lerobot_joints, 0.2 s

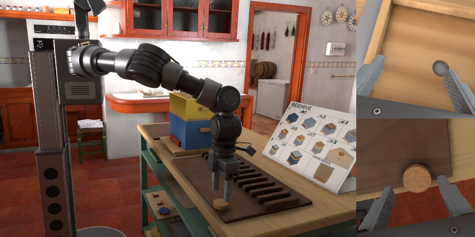R joints 93 60 -125 60 -62 17 -93, 490 -648 68, 0 0 -100, 11 -99 0, 62. L joints 92 27 -119 68 -41 -20 -44, 764 316 116, 61 12 -79, 10 -99 -8, 86. Torso joints 826. Base. Camera 181 -1317 470, 24 94 -23, 97 -24 1
{"right_j1.pos": 93.4, "right_j2.pos": 60.5, "right_j3.pos": -125.0, "right_j4.pos": 60.3, "right_j5.pos": -62.4, "right_j6.pos": 16.8, "right_j7.pos": -92.8, "right_grip.pos": 56, "left_j1.pos": 91.6, "left_j2.pos": 26.9, "left_j3.pos": -119.5, "left_j4.pos": 68.1, "left_j5.pos": -41.3, "left_j6.pos": -19.7, "left_j7.pos": -43.6, "left_grip.pos": 78, "t1.pos": 825.8, "forward.pos": 0.0, "left.pos": 0.0, "turn_left.pos": 0.0}

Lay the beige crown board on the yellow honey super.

{"right_j1.pos": 92.9, "right_j2.pos": 60.5, "right_j3.pos": -124.9, "right_j4.pos": 60.3, "right_j5.pos": -61.7, "right_j6.pos": 16.5, "right_j7.pos": -92.5, "right_grip.pos": 56, "left_j1.pos": 91.6, "left_j2.pos": 26.8, "left_j3.pos": -119.5, "left_j4.pos": 68.1, "left_j5.pos": -41.3, "left_j6.pos": -19.7, "left_j7.pos": -43.6, "left_grip.pos": 78, "t1.pos": 825.8, "forward.pos": 0.0, "left.pos": 0.0, "turn_left.pos": 0.0}
